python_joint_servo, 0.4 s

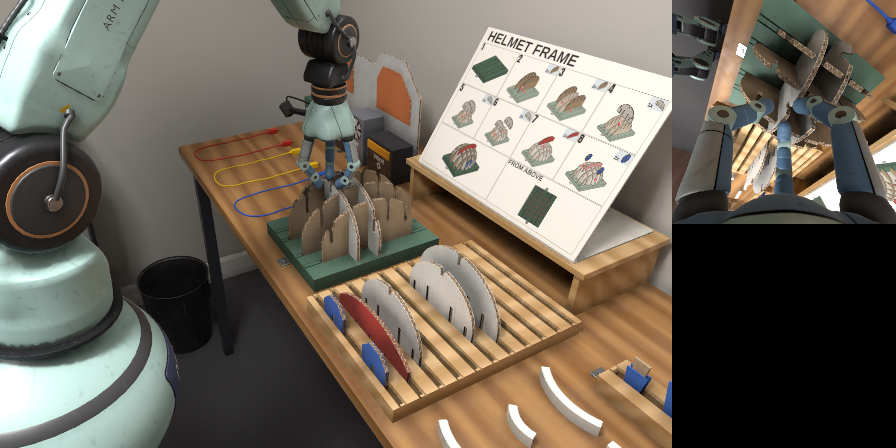R joints -23 28 105 -2 40 24, 434 198 131, -1 3 -100, 100 1 -1, 26, tips 0 -22 147, 18 10 147, -18 11 147. Torso joints 291. Base. Camera 34 -594 587, 39 75 -53, 88 -47 -1
arm.servo_j([-0.404, 0.488, 1.838, -0.030, 0.703, 0.414])
arm.gripper.move(0.026)
arm.move_thumb(0.000, -0.022, 0.147)
arm.move_index(0.018, 0.010, 0.147)
arm.move_middle(-0.018, 0.011, 0.147)
torso.move(0.291)
base.move(0.000, 0.000, 0.000)

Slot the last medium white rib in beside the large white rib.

arm.servo_j([-0.369, 0.456, 1.830, -0.027, 0.745, 0.377])
arm.gripper.move(0.039)
arm.move_thumb(0.000, -0.026, 0.147)
arm.move_index(0.024, 0.014, 0.147)
arm.move_middle(-0.025, 0.014, 0.147)
